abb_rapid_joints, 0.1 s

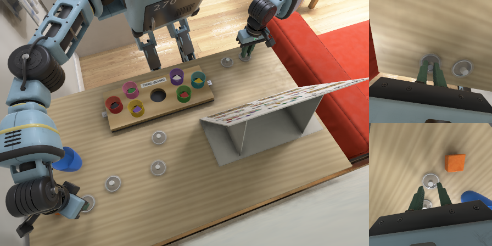R joints 116 51 -95 39 -86 84 -139, 592 -590 58, -1 0 -100, -81 -59 1, 33. L joints 101 55 -89 138 -107 89 -106, 336 208 24, -1 0 -100, -16 -99 0, 15. Torso joints 366. Base. Camera 784 -329 732, -37 19 -91, 48 88 -1
T_ROB_R: MoveAbsJ [116.1,51.4,-94.6,39.1,-85.9,83.6,-138.8], vmax, fine, tool0;
T_ROB_R: g_MoveTo 32.9;
T_ROB_L: MoveAbsJ [101.0,55.4,-88.5,138.4,-107.1,88.7,-106.1], vmax, fine, tool0;
T_ROB_L: g_MoveTo 14.5;
Set_torso [366.2];
Set_base [0.0,0.0,0.0];

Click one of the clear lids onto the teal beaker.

T_ROB_L: MoveAbsJ [101.2,55.3,-88.3,138.6,-106.8,88.8,-105.8], vmax, fine, tool0;
T_ROB_L: g_MoveTo 0.0;
